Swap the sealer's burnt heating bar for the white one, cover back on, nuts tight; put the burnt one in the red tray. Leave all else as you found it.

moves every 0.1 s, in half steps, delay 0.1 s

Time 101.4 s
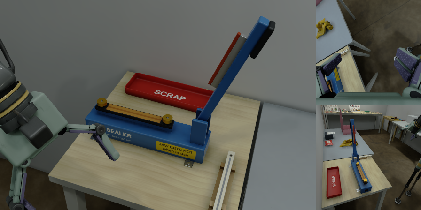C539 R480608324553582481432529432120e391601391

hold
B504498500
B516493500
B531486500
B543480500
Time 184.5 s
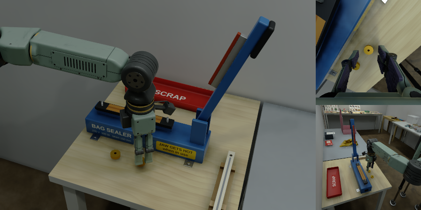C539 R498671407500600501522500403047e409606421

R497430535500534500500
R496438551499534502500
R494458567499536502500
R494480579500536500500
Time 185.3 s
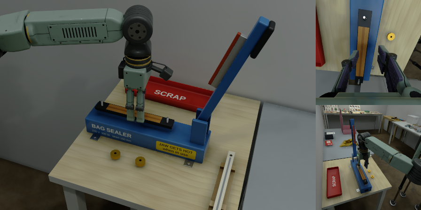C539 R496658431500600499473499404047e407605421

R499520519501516498500
R500522507
R500520500
R500514500
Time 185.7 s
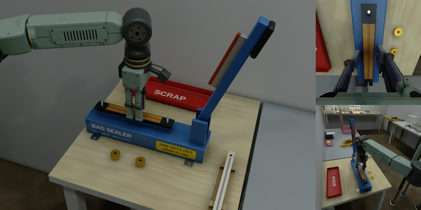C539 R496662434500600500466500406039e407608422

R500508500
R500506500
hold
hold
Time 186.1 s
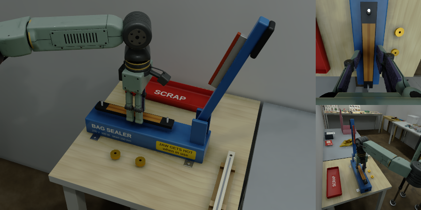C539 R496664434500600500466500406039e406609422

hold
R500500500500500500482
hold
hold
hold
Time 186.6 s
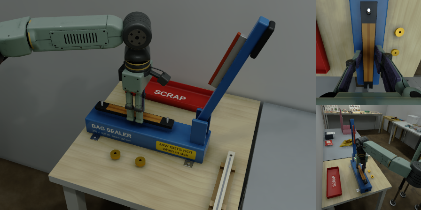C539 R496664434500600500466500406030e406609422

hold
hold
hold
R500490500
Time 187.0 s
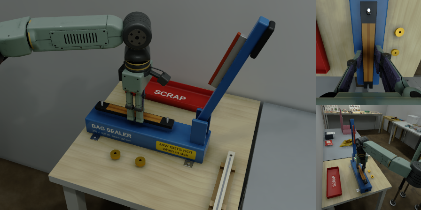C539 R496664434500600500466500406029e406609422

R501482498
R500472500
R500468500
R500468500
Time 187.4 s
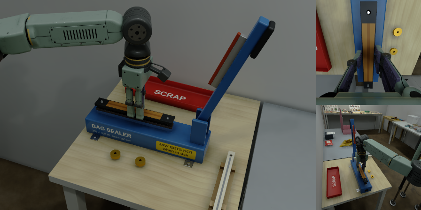C539 R496659434500600500466500406029e407606421

R502472501
R506486519
R511500540
R518520564
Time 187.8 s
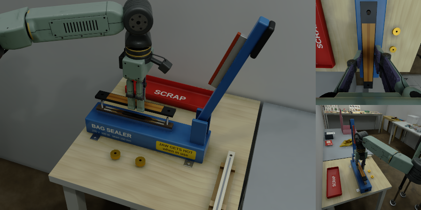C539 R497655437500600500466500406029e409605421

R524534578
R525552579
R521564568
R515574552
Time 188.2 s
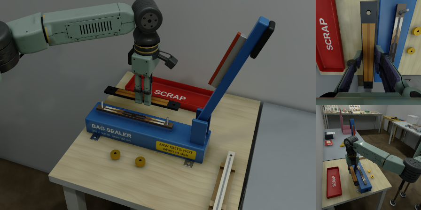C539 R502665453500600499466499406029e418611422

R510576534
R506566516
R501550506
R499532502
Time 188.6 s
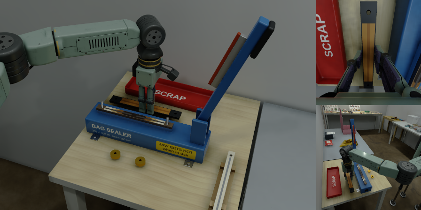C539 R504679457500600500466500406029e420617423

R500522500
R500516500
R500510500
hold
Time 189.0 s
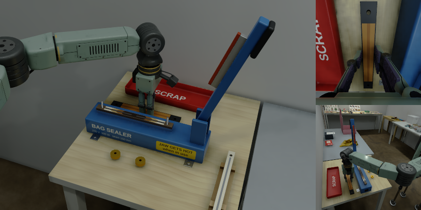C539 R504683457500600500466500406029e420619423

hold
R500502500500500500511
hold
hold
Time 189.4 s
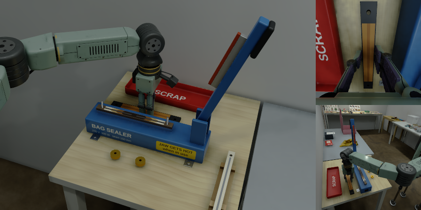C539 R504683457500600500466500406037e420619423

hold
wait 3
R500494500
R500486500
R500478500
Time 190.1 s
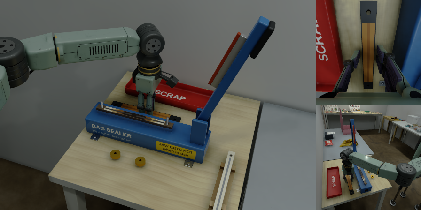C539 R504682457500600500466500406040e420619423

R500474500500500500495
R501464498
R499454494e498484499
R494438484
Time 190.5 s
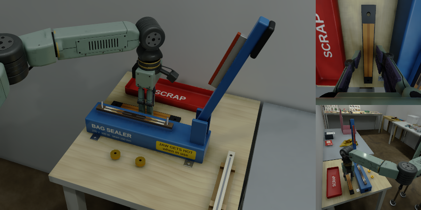C539 R504676457501600500466500406035e420615422

R490430469
R484436447
R480454427499500502500
R475476424
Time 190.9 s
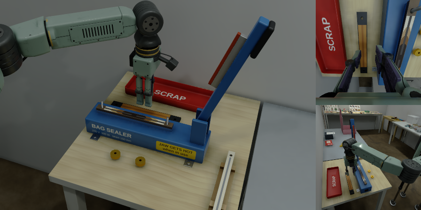C539 R501662449501600500466501406035e413609422

R477490428499500502500
R483500441
R488508458499500502492
R495518479
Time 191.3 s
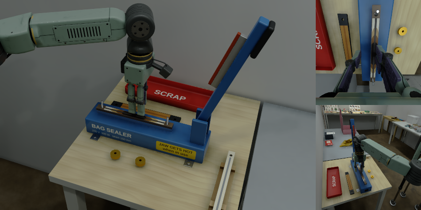C539 R497660435500600501466501406035e407607421

R497524493
R500520500
R500514500
R500510500
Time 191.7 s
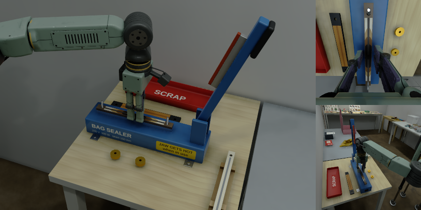C539 R496664433499600500466500406027e407609422

R500506500
hold
hold
R500502500500500500482
hold
